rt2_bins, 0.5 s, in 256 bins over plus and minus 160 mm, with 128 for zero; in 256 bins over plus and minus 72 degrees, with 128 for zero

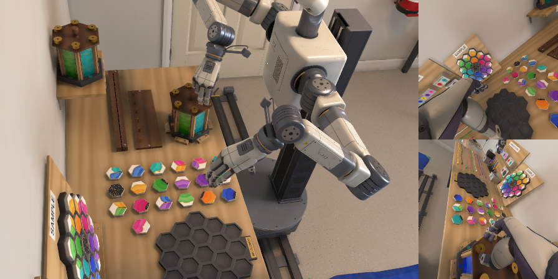R 392 72 185, 0 0 -100, 56 83 0, 34, tips 15 22 124, 24 72 125, 6 71 125, -10 41 65, -22 39 59. L 429 499 308, 0 0 -100, -100 0 0, 96, tips 15 12 123, 21 -106 124, 4 -106 125, -13 -107 122, -28 -104 102. Base. Camera 723 1140 1197, -22 -64 -74, -97 21 11

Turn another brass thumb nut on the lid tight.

0 164 147 124 128 128 175 164 128 128 128 128 128 128 128 128 128 128 128 128 128 128 128 128 128 128 128 128 128 0 128 128 128 128 128 128 128 128 128 128 128 128 128 128 128 128 128 128
